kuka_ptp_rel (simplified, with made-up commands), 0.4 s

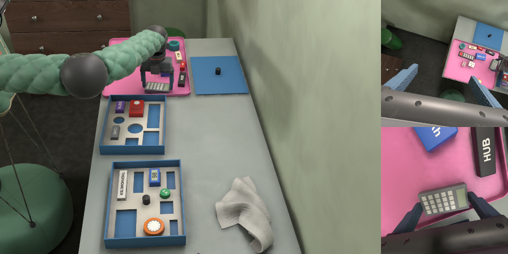R joints 108 35 -113 108 -80 74 -6, 736 -86 30, 0 0 -100, 96 -26 0, 97. L joints 137 69 -91 117 105 -103 50, 584 386 478, 43 0 -90, 0 -100 0, 110. Torso joints 546. Base. Camera 659 -1447 966, 12 75 -65, 99 -14 2

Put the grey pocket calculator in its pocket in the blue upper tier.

R: PTP_REL {A1 0.39, A2 0.10, A3 0.33, A4 0.08, A5 0.42, A6 0.53, A7 -0.07}
R: GRIP(87.0)
